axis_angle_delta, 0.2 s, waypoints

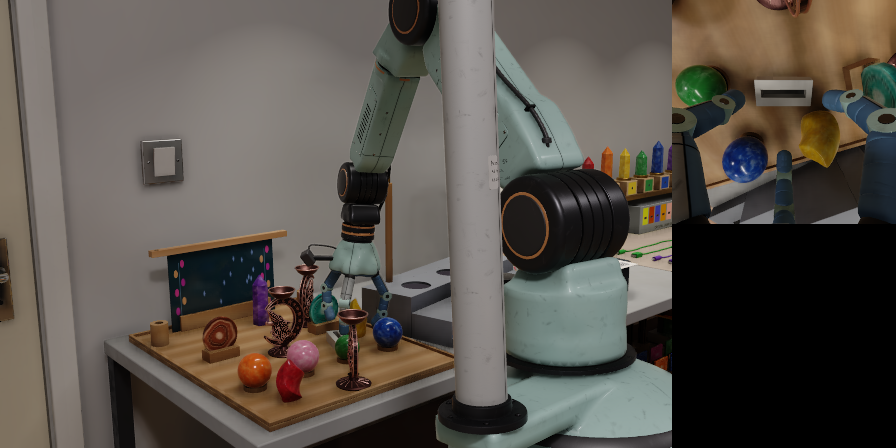R 469 -54 53, 5 9 -99, 63 -78 -4, 82, tips 0 -49 146, 42 24 147, -42 25 146. Base. Camera -537 757 469, 78 -60 -18, -62 -79 -2

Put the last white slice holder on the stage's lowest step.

position: 0.0 0.1 -0.9; gripper: 8.1; thumb: 0.0 0.1 0.0; index: 0.0 0.0 0.0; middle: 0.0 0.0 0.0
base: 0.1 0.0 0.0
